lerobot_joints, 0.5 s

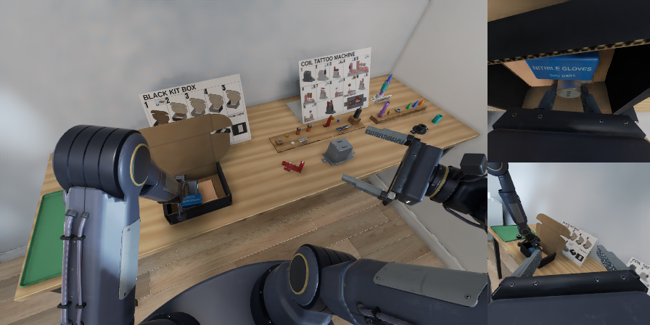R joints 26 -26 -50 122 52 92 33, 230 -365 403, 84 53 -12, 53 -75 40, 110. L joints -41 59 -27 110 7 -13 3, 529 19 51, 57 -15 -81, 27 96 1, 46. Torso joints 539. Base. Camera 42 -28 746, 58 -22 -78, -36 -93 0
{"right_j1.pos": 26.0, "right_j2.pos": -25.8, "right_j3.pos": -50.0, "right_j4.pos": 122.3, "right_j5.pos": 51.7, "right_j6.pos": 92.0, "right_j7.pos": 32.9, "right_grip.pos": 100, "left_j1.pos": -40.8, "left_j2.pos": 59.1, "left_j3.pos": -27.0, "left_j4.pos": 109.6, "left_j5.pos": 6.5, "left_j6.pos": -12.8, "left_j7.pos": 3.0, "left_grip.pos": 42, "t1.pos": 538.7, "forward.pos": 0.0, "left.pos": 0.0, "turn_left.pos": 0.0}

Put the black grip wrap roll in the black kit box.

{"right_j1.pos": 25.9, "right_j2.pos": -25.8, "right_j3.pos": -50.0, "right_j4.pos": 122.3, "right_j5.pos": 51.7, "right_j6.pos": 92.0, "right_j7.pos": 32.9, "right_grip.pos": 100, "left_j1.pos": -40.6, "left_j2.pos": 60.0, "left_j3.pos": -26.8, "left_j4.pos": 109.3, "left_j5.pos": 6.6, "left_j6.pos": -13.3, "left_j7.pos": 3.1, "left_grip.pos": 56, "t1.pos": 538.7, "forward.pos": 0.1, "left.pos": 0.1, "turn_left.pos": 0.0}
